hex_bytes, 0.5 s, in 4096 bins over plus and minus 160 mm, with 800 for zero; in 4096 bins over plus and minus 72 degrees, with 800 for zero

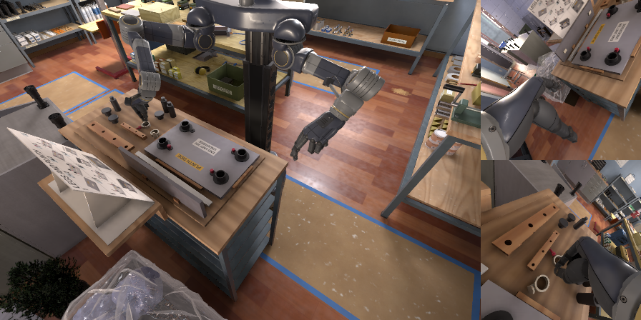R -466 647 847, 0 100 0, -87 0 49, 0, tips 15 40 124, 17 51 125, 7 44 72, -10 40 64, -21 39 57. L 202 537 518, 0 100 0, 92 0 40, 96, tips 15 12 123, 23 -106 124, 6 -106 125, -10 -40 66, -22 -39 60. Base. Camera 1605, -3 75 67, 100 4 0

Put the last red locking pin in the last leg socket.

7AFA2793180380494BD9A8017208087DE90980F8008018188017FA8207FE7FD81E800800800800800800000800800800800800800800800800800800800800800800800800800
